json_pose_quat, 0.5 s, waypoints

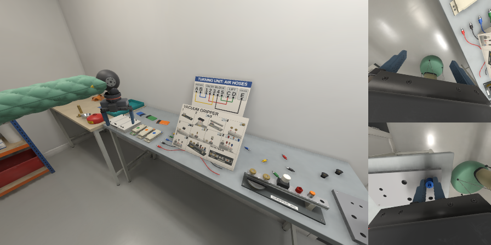R 179 -708 31, 0 0 -100, -85 53 0, 18. L 743 217 259, 0 0 -100, 0 -100 0, 110. Base. Camera 145 -17 572, 86 -14 -49, -16 -99 0
{"right": {"position": [0.179, -0.708, 0.031], "rotation": [0.001, -0.485, 0.874, 0.001], "gripper": 0.018}, "left": {"position": [0.743, 0.217, 0.259], "rotation": [0.001, -1.000, 0.000, 0.001], "gripper": 0.110}, "base": [0.000, 0.000, 0.000]}

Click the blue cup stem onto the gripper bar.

{"right": {"position": [0.183, -0.704, 0.060], "rotation": [-0.001, -0.486, 0.874, 0.000], "gripper": 0.000}, "left": {"position": [0.743, 0.218, 0.260]}, "base": [0.000, 0.000, -0.001]}
